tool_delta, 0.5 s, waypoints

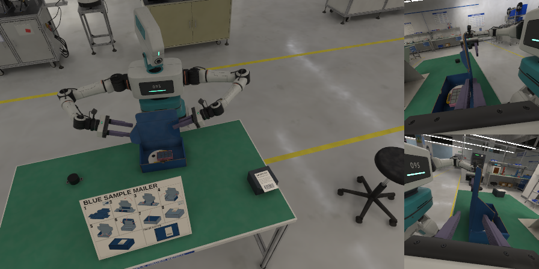R -414 1002 999, 93 35 12, 12 0 -99, 66. L -167 1001 1030, -93 35 -14, -15 0 99, 8. Base. Camera 1182, -1 72 69, 100 1 0

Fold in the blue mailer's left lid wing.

R521506556500501500474 L500503501498500501498 B500500500
